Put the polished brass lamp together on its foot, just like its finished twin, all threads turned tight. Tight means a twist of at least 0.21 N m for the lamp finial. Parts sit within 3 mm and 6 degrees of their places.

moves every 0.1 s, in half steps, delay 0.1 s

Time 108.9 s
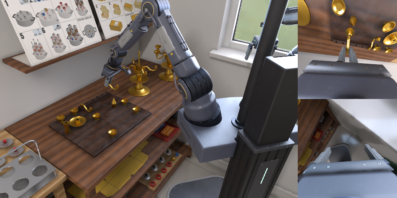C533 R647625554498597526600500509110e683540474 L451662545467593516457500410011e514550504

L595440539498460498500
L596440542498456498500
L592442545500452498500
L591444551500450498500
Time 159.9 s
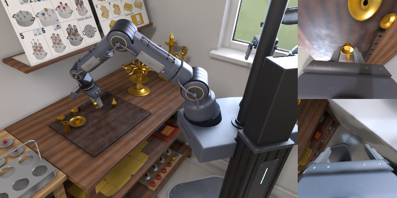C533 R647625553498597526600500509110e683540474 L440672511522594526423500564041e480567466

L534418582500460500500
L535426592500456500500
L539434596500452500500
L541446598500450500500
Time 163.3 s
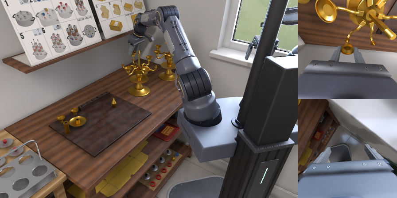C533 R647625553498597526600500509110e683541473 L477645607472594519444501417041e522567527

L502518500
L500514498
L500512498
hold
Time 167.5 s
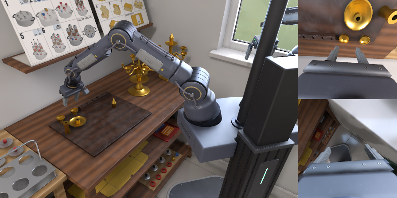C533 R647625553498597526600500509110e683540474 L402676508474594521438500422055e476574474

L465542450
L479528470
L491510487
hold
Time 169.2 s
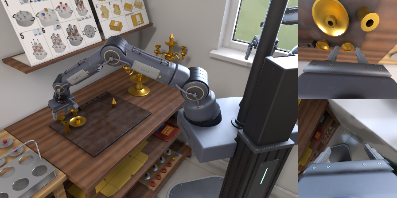C533 R647625553498597526600500509110e683540474 L393686497474594522437500422055e470585469

L496518504
L496522504
L498518504
L498508502
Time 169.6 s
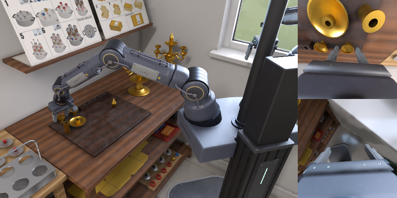C533 R647625553498597526600500509110e683540474 L392690497474594522436500423055e469588469

hold
L502498498
L502498498500500502460
L502496500500500502460
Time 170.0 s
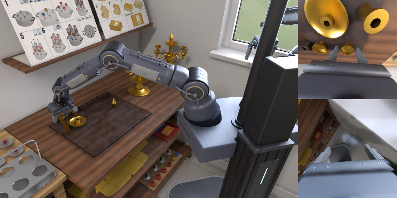C533 R647625553498597526600500509110e683540474 L392691498474594522436500423055e469590470

L502496500500500500460
hold
L502498498500500500460
L502498498500500500490
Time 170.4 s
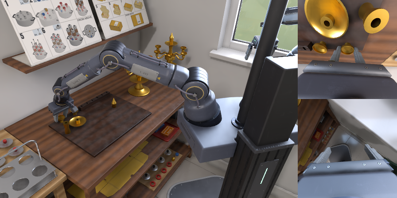C533 R647625553498597526600500509110e683540474 L392691498474594522436500423041e469590470

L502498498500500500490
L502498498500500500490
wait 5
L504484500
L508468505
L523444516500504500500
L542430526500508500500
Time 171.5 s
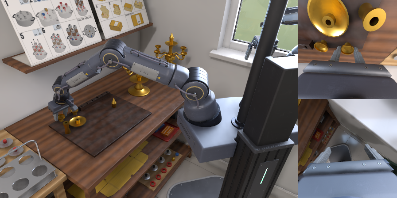C533 R647625553498597526600500509110e683540474 L392688498474594522437500423041e470587470

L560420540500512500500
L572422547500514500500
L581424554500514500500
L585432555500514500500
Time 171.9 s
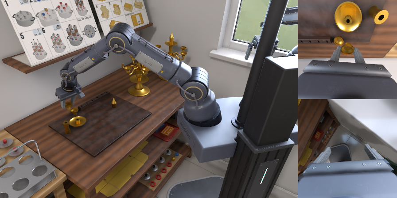C533 R647625553498597526600500509110e683540474 L403672506475594524431500428042e478571471

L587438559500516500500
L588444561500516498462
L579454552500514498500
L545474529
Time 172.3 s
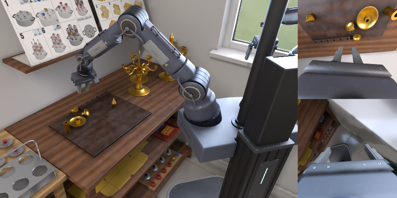C533 R647625553498597526600500509110e683540474 L422659518478594526423500436031e489556473

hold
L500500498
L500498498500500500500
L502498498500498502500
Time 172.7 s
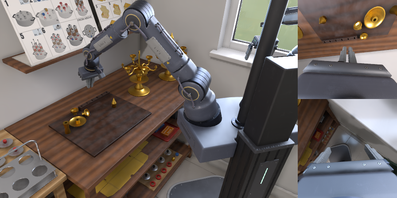C533 R647625553498597526600500509110e683540474 L427656522479594527421500438000e492553473

L501498494498488502500
L499506488496474502540
L496538478491452505540
L495574467487432505540
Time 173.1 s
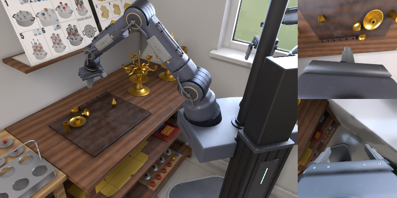C533 R647625553498597526600500509110e683540474 L427657521476594523427498431000e494553475

L498596464485424505540
L497594466485428505540
L499574474488446503526
L500548484492468501500
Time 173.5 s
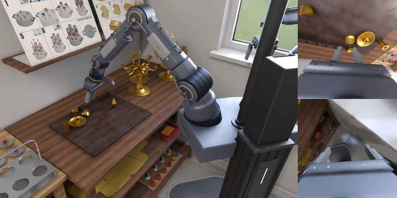C533 R647625554498597526600500509110e683541474 L426675514467594498471488405042e494561496

L501522490498486500500
L503506494500496500500
L502498498
hold
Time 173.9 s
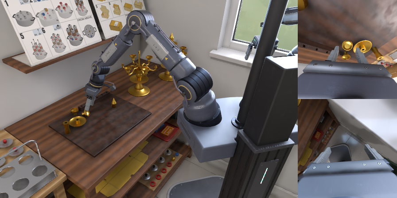C533 R647625553498597526600500509110e683541473 L426682512467594490486485402054e493567503

L502500500
L498510496500498500500
L495520493
L491532493500498500500
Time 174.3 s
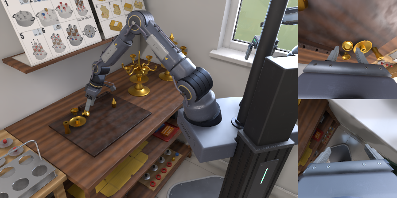C533 R647625554498597526600500509110e683540474 L426684512468594489486484402054e492568504

L489538493500496500500
L491534493
L492522495
L496510498
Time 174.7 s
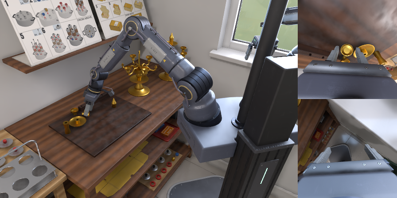C533 R647625554498597526600500509110e683541474 L423691510468594489488484402054e489575505

hold
hold
L502496500500500500460
L502498498500500500460
